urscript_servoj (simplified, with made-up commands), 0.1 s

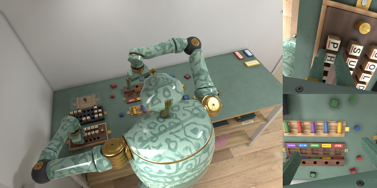R joints 132 19 -96 102 -93 107 -133, 410 -37 320, 0 0 -100, 0 100 0, 110. L joints 81 78 -89 114 105 -90 -39, 407 396 47, 0 1 -100, 97 -23 0, 18. Torso joints 281. Base. Camera -276 251 1140, 58 -25 -77, -46 -88 -6
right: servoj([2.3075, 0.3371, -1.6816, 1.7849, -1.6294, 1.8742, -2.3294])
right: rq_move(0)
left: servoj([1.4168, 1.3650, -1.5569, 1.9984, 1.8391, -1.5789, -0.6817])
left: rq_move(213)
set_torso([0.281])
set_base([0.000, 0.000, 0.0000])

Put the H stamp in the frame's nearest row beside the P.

left: servoj([1.4156, 1.3665, -1.5572, 2.0003, 1.8378, -1.5777, -0.6816])
left: rq_move(190)
set_base([0.000, 0.000, 0.0002])
